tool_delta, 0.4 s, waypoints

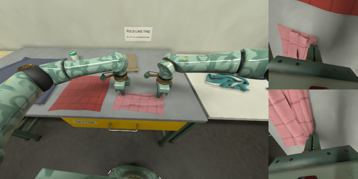R 142 420 323, -1 100 0, 9 0 100, 4. L -67 421 342, 1 100 -1, 8 1 100, 2. Base. Head 6 49. Camera 1275, 0 75 66, 100 0 0

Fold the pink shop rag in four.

R501492467500499500496 L500492467499501500498 B500501500
